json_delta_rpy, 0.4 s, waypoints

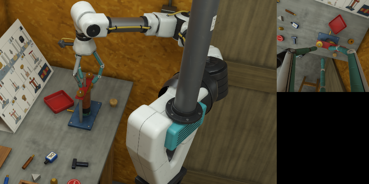R 528 -209 1048, 0 0 -100, 23 -97 0, 48, tips 0 -31 199, 26 15 200, -27 15 199. Base. Camera -365 636 2078, 45 -60 -66, -76 -65 8

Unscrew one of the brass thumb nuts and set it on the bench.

{"arm": {"position": {"x": 2.7, "y": 25.7, "z": -46.9}, "rotation": {"roll": 0.5, "pitch": -0.1, "yaw": -17.8}, "index": {"index_x": 0.1, "index_y": 0.0, "index_z": -0.1}, "middle": {"middle_x": 0.2, "middle_y": -0.1, "middle_z": 0.0}}, "base": {"forward": 0.0, "left": 0.1, "turn_left": 0.0}}
